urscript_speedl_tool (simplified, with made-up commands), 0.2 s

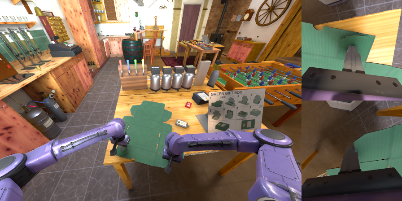R 110 633 230, 0 100 0, -97 0 25, 0. L -171 617 302, -1 100 0, -97 -1 25, 0. Base. Camera 639, 0 62 78, 100 0 0

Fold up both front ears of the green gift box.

right: speedl(in_tool([0.000, 0.011, -0.038, 0.00, 0.00, 0.00]), a=5)
right: rq_move(255)
left: speedl(in_tool([0.000, 0.000, 0.000, 0.00, 0.00, 0.00]), a=5)
left: rq_move(255)
set_base([0.000, 0.000, 0.00])
